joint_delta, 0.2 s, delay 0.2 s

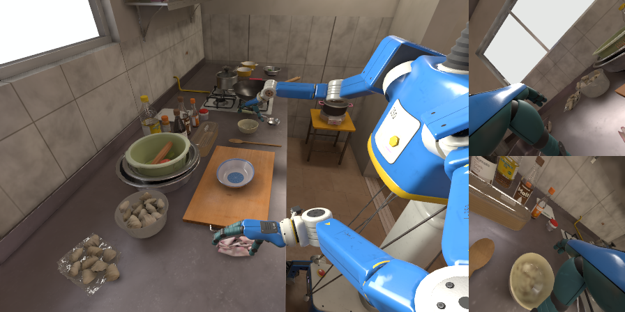R joints 17 56 -9 72 39 -55 31, 594 -572 101, 0 0 -100, 87 -50 0, 96, tips 15 -36 106, 21 130 107, 4 130 108. L joints 47 77 -90 129 -25 -76 119, 526 290 173, 58 11 -81, -79 -16 -59, 96, tips 15 13 123, 22 -106 124, 4 -106 125. Torso joints 769. Base. Camera 460 636 734, 15 -79 -60, -98 -19 0

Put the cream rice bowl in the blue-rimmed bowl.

R527497496461510507475500t499500500i500499500m500500500 Lt500499501i500500500m500500500 B500500500
